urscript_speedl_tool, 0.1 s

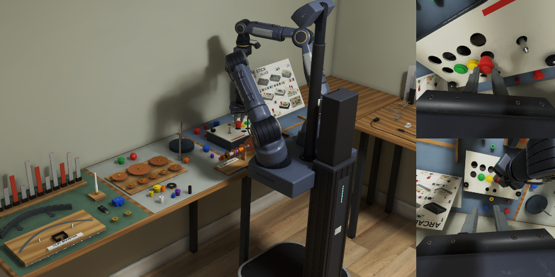R 178 1010 2886, 0 100 0, -53 0 -85, 29. L 164 1262 2824, -9 92 39, -97 0 -23, 23. Base. Camera 1372, 0 44 90, 100 0 0

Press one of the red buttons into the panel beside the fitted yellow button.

speedl(in_tool([-0.005, 0.008, -0.003, 0.00, 0.00, 0.00]), a=5) # right
rq_move(188) # right
speedl(in_tool([0.002, 0.005, 0.003, 0.00, 0.00, 0.00]), a=5) # left
rq_move(213) # left
set_base([0.000, 0.000, 0.00])
